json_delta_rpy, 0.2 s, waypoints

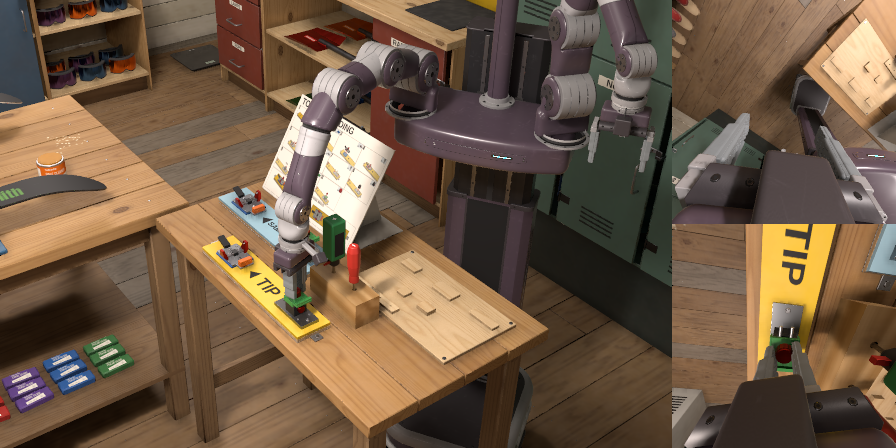R 515 -303 79, 0 0 -100, -97 22 0, 24. L 248 333 429, 0 0 -100, 0 -100 0, 94. Base. Camera 2002 431 1346, -77 -33 -55, -39 92 0

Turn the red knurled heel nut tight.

{"right": {"position": {"x": 0.3, "y": 0.2, "z": -0.1}, "rotation": {"roll": 0.0, "pitch": 0.1, "yaw": -26.5}, "grip": 0.15}, "left": {"position": {"x": 0.2, "y": 0.8, "z": -0.2}, "rotation": {"roll": -0.2, "pitch": -0.2, "yaw": 0.0}}, "base": {"forward": 0.8, "left": 0.1, "turn_left": 0.0}}
